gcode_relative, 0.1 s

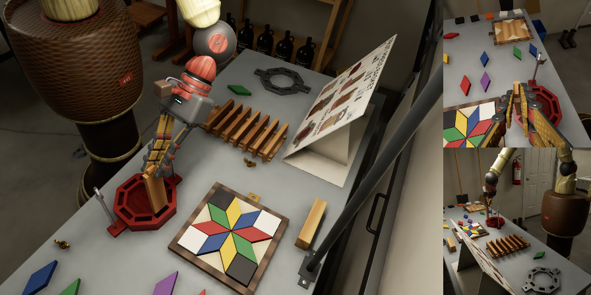R 595 -284 204, -9 -65 -76, -99 15 0, 11. Base. Camera 908 -548 719, -33 57 -75, 84 53 3

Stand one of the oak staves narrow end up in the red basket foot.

G91 G1 X-0.1 Y0.0 Z-5.5 A0.0 B0.0 C0.0 S0.4
